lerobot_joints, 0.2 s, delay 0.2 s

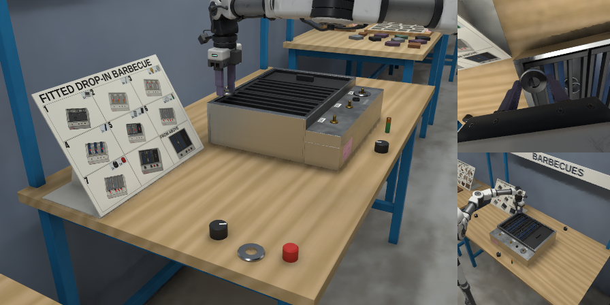R joints -32 98 103 60 77 83 -26, 897 33 168, 0 1 -100, -1 -100 -1, 52. Torso joints 670. Base. Camera 274 1124 543, 45 -79 -42, -87 -48 -2
{"j1.pos": -32.0, "j2.pos": 97.6, "j3.pos": 103.3, "j4.pos": 60.2, "j5.pos": 77.0, "j6.pos": 82.5, "j7.pos": -25.8, "grip.pos": 48, "t1.pos": 670.2, "forward.pos": 0.0, "left.pos": 0.0, "turn_left.pos": 0.0}

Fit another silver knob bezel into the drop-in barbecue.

{"j1.pos": -31.6, "j2.pos": 97.4, "j3.pos": 103.4, "j4.pos": 59.5, "j5.pos": 77.0, "j6.pos": 82.6, "j7.pos": -25.5, "grip.pos": 39, "t1.pos": 670.2, "forward.pos": -39.9, "left.pos": 9.1, "turn_left.pos": 0.0}
